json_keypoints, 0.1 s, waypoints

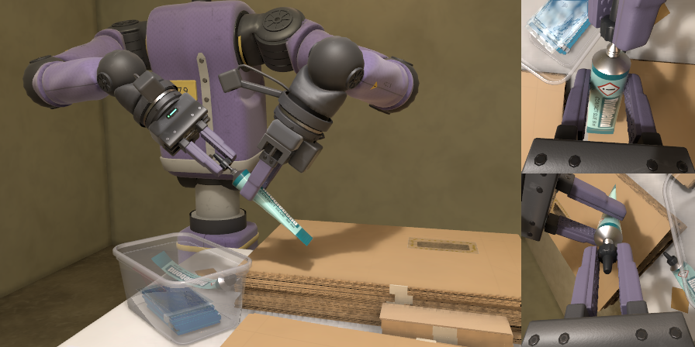R 371 180 192, 0 78 -62, 58 -50 -64, 15. L 370 227 160, 0 -56 -83, -100 0 0, 28. Camera 957 448 284, -93 -34 -17, -34 94 -2
{"right": {"points": [371.9, 85.7, 266.3, 361.3, 188.5, 202.9, 381.4, 170.9, 180.6]}, "left": {"points": [369.2, 293.8, 258.9, 345.7, 226.5, 159.5, 393.4, 226.7, 159.5]}}

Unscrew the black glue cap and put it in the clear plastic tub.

{"right": {"points": [371.2, 79.1, 271.2, 361.3, 181.5, 207.3, 380.2, 164.9, 186.2]}, "left": {"points": [369.6, 293.9, 259.1, 347.3, 226.6, 159.7, 392.7, 226.8, 159.7]}}
